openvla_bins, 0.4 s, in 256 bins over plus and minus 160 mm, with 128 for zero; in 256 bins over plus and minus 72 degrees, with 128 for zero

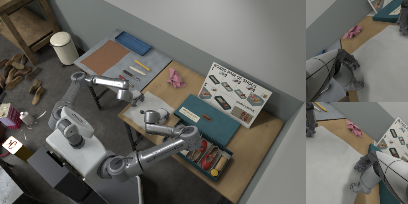R 55 122 1681, 5 54 84, 66 -65 38, 46, tips 13 19 134, 25 81 135, 6 81 135, -11 82 131. L -107 5 1765, 4 54 84, -66 65 -38, 45, tips 13 -20 135, 25 -81 135, 6 -81 135, -11 -82 131. Base. Camera 1493, -4 -54 -84

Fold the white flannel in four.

128 128 128 128 128 128 87 129 132 128 128 124 128 128 123 128 128 123 128 128 128 128 128 128 128 83 129 123 129 127 134 128 128 132 128 128 132 128 128 128 128
